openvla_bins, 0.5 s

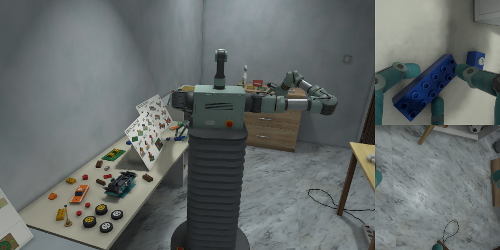R 574 -156 1803, -27 55 79, 74 -40 54, 142, tips 0 -82 147, 71 41 147, -71 41 147. L -62 94 2136, -54 84 9, -74 -43 -51, 51, tips 0 34 146, 29 -16 146, -29 -17 146. Base. Camera 901, 2 -93 -37

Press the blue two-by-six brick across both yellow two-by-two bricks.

128 128 128 128 128 128 255 128 128 128 128 128 128 128 128 128 128 128 128 128 128 128 64 128 123 128 125 130 128 132 130 128 128 128 128
